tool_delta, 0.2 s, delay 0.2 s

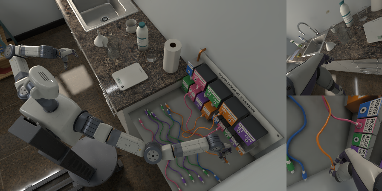R 422 1285 295, 35 69 -64, 43 49 76, 2, tips 15 34 124, 16 59 125, 7 45 63, -10 43 56, -22 42 51. L -526 1104 904, 0 100 0, -47 0 -88, 96, tips 15 12 123, 21 -106 124, 4 -106 125, -13 -107 122, -28 -104 102. Base. Camera 1375, -4 87 50, 100 4 0

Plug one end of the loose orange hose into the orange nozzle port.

R484497493490470455498t501509497i502489496m500501499r500500500l501499501 L500500500 B500500500
